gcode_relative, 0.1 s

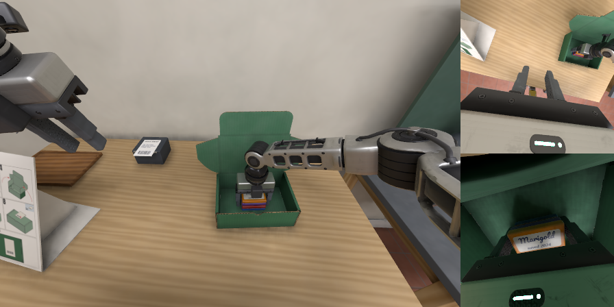R 491 -96 16, 0 0 -100, -1 -100 0, 90. L 356 213 369, 33 -7 -94, 0 -100 7, 34. Base. Camera 126 -4 523, 78 -3 -62, -4 -100 0

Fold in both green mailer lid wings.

T1 G91 G1 X0.0 Y0.0 Z18.4 A0.0 B0.0 C0.0 S94.5
